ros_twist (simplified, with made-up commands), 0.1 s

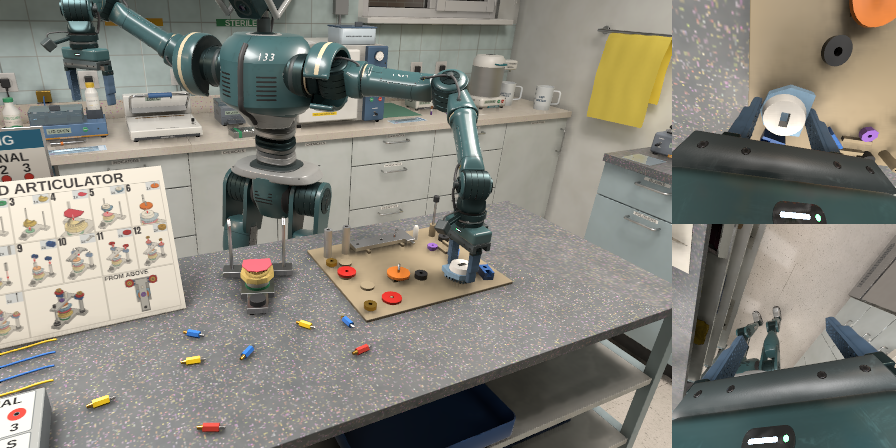R 375 -300 341, 0 0 -100, 0 -100 0, 110. L 278 660 37, -2 1 -100, -70 -72 1, 60. Base. Camera 1288 764 600, -83 -35 -43, -40 92 3

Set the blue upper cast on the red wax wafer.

right_twist: {linear: {x: 0.000, y: 0.000, z: 0.000}, angular: {x: 0.00, y: 0.00, z: 0.00}}
right_gripper: {position: 0.110}
left_twist: {linear: {x: 0.029, y: -0.041, z: 0.148}, angular: {x: 0.00, y: 0.00, z: 0.00}}
left_gripper: {position: 0.056}
cmd_vel: {linear: {x: 0.000, y: 0.000}, angular: {z: 0.00}}
